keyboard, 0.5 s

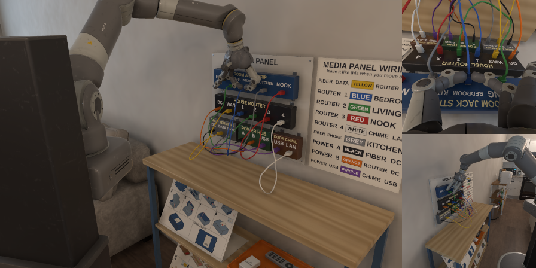R 166 240 1241, 22 94 27, -72 -3 69, 8, tips 0 -17 158, 30 124 158, 0 14 160, -30 126 155. Base. Camera 582, -1 33 95, 100 3 0

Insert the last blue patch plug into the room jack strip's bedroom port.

> d6 w6 x8 index 0 1 -1
